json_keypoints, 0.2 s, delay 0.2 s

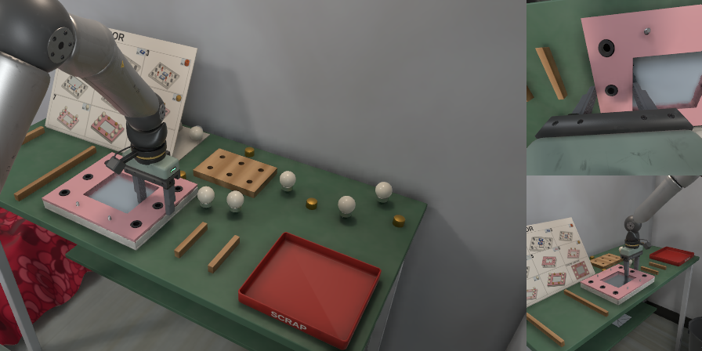R 534 43 38, 0 0 -100, 0 100 0, 66. Base. Camera -82 -535 702, 72 37 -58, 48 -88 3
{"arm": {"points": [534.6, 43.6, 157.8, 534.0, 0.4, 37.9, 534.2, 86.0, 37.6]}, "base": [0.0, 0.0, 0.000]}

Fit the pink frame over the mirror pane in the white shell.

{"arm": {"points": [534.5, 43.4, 156.7, 533.9, -6.7, 36.8, 534.1, 93.0, 36.6]}}
